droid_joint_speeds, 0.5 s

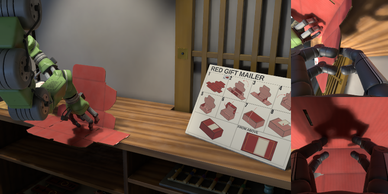R joints -25 -35 64 65 10 -79 -39, 499 -60 27, 50 0 -87, 2 100 1, 49, tips 18 -32 147, 18 33 147, -18 33 146, -18 -33 146. L joints 13 16 33 57 96 -133 -98, 585 130 147, 8 -71 -70, 86 41 -31, 0, tips -1 1 147, 18 -11 108, -18 -11 108, -18 11 108. Torso joints 760. Base. Camera -553 -930 572, 83 46 -31, 48 -88 -2

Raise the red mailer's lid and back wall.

[-0.20, -0.21, -0.26, 0.30, -0.79, 0.67, 0.32, 0.56, 0.001, -0.002, -0.002, 0.000, 0.000, 0.000, 0.000, 0.000, 0.000, 0.000, 0.000, 0.000, 0.06, -0.60, 0.46, 0.26, 0.43, -0.51, 0.39, 1.00, 0.001, -0.002, 0.000, 0.000, 0.000, 0.000, 0.000, 0.000, 0.000, 0.000, 0.000, 0.000, -0.005, 0.000, 0.000, 0.000]
